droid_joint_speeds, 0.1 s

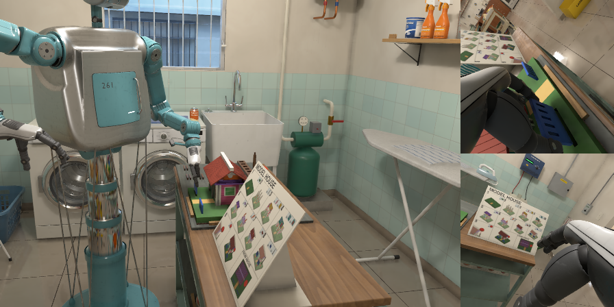R joints 3 112 -51 108 -148 -33 -117, 337 -431 1131, 16 36 -92, 88 38 30, 96, tips 15 -12 123, 21 106 124, 4 106 125. L joints -18 26 -12 113 30 -51 -30, 313 217 896, 10 10 -99, -72 69 0, 45, tips 15 -6 125, 15 -85 126, 6 -45 63. Torso joints 496. Base. Camera 1279 -980 1450, -53 80 -27, 83 56 4

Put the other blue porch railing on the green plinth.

[0.01, 0.00, -0.01, 0.01, 0.01, 0.00, -0.01, 0.00, 0.000, 0.000, 0.000, 0.000, 0.000, 0.000, 0.000, 0.000, 0.000, 0.03, 0.03, -0.02, -0.19, 0.17, 0.17, -0.10, 0.69, 0.000, 0.000, 0.000, 0.000, 0.000, 0.000, 0.000, 0.000, 0.000, 0.000, 0.000, 0.000, 0.00]
